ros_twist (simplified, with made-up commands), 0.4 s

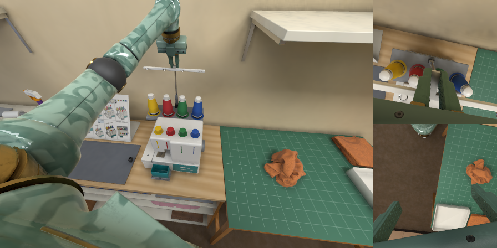R 339 -321 659, 1 0 -100, 70 71 0, 110. L 625 398 476, 25 11 -96, 39 -92 0, 13. Base. Head 30 45. Camera 104 41 731, 62 35 -70, 50 -87 0

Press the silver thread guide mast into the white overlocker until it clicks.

right_twist: {linear: {x: 0.000, y: 0.000, z: 0.000}, angular: {x: 0.00, y: 0.00, z: 0.00}}
right_gripper: {position: 0.110}
left_twist: {linear: {x: -0.001, y: 0.000, z: -0.006}, angular: {x: 0.00, y: 0.00, z: 0.00}}
left_gripper: {position: 0.000}
cmd_vel: {linear: {x: 0.000, y: 0.000}, angular: {z: 0.000}}
head: {pan: 0.00, tilt: 0.00}
